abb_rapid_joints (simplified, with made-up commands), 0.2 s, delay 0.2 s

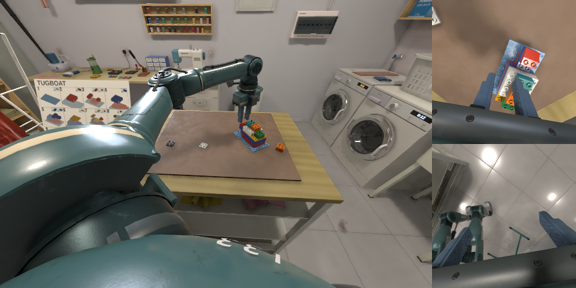R joints 29 104 -10 120 -69 101 -153, 302 -414 229, 0 0 -100, 0 -100 0, 110. L joints 91 46 -85 65 88 -96 98, 568 364 129, 0 0 -100, 98 -18 0, 30. Torso joints 407. Base. Head 45 41. Camera 89 59 462, 53 53 -66, 71 -71 0
T_ROB_R: MoveAbsJ [29.3,104.2,-9.9,119.9,-68.9,100.7,-153.0], v10, fine, tool0;
T_ROB_R: g_MoveTo 110.0;
T_ROB_L: MoveAbsJ [91.0,46.4,-84.7,64.8,88.2,-95.6,98.2], v10, fine, tool0;
T_ROB_L: g_MoveTo 29.7;
Set_torso [406.6];
Set_base [0.0,0.0,0.0];
Set_head [44.9,41.2];

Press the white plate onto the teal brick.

T_ROB_R: MoveAbsJ [29.4,104.2,-10.0,120.0,-68.9,100.6,-152.9], v10, fine, tool0;
T_ROB_L: MoveAbsJ [88.9,64.9,-85.8,86.2,89.8,-93.5,114.7], v500, fine, tool0;
T_ROB_L: g_MoveTo 29.6;
